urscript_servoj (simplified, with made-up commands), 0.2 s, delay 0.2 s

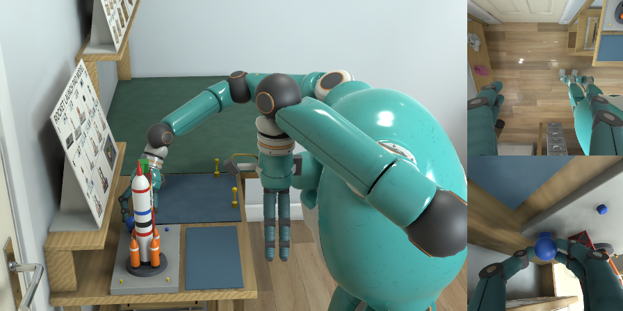R joints 77 59 -72 88 94 -42 -107, 589 -133 57, 30 50 -81, -84 53 1, 27, tips 0 -23 145, 12 22 146, -12 21 146. L joints 129 117 -78 124 -56 113 -50, 259 391 369, 0 0 -100, 0 -100 0, 126, tips 0 75 145, 12 -74 147, -12 -74 147. Torso joints 462. Base. Camera 338 1277 941, -1 -90 -44, -100 1 0
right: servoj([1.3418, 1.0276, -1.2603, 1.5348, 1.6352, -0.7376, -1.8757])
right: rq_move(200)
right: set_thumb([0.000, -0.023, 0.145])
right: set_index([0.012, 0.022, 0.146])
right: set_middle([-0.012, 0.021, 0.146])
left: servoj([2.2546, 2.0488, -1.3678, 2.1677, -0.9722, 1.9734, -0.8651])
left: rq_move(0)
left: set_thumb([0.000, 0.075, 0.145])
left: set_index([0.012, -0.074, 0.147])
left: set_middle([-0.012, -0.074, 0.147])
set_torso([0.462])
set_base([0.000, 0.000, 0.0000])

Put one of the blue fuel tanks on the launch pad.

right: servoj([1.3355, 1.0220, -1.2604, 1.5276, 1.6328, -0.7321, -1.8814])
right: rq_move(229)
right: set_thumb([0.000, -0.020, 0.144])
right: set_index([0.012, 0.019, 0.145])
right: set_middle([-0.012, 0.018, 0.145])
left: servoj([2.2547, 2.0475, -1.3674, 2.1667, -0.9724, 1.9737, -0.8651])
set_base([0.000, 0.000, 0.0001])
